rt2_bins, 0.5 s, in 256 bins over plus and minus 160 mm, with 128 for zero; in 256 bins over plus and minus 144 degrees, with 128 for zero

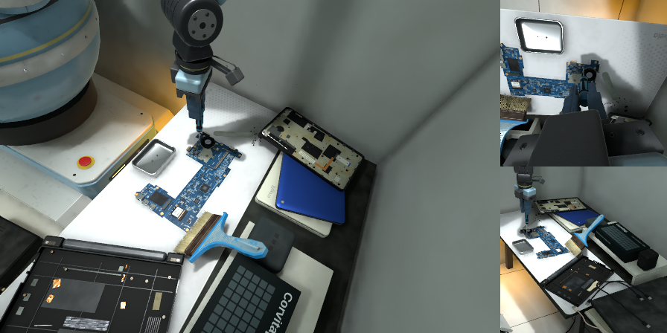R 558 49 138, 4 1 -100, -26 97 0, 17. Camera 796 -333 595, -11 56 -82, 89 43 17

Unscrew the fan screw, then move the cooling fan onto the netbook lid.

0 128 130 134 128 128 108 255
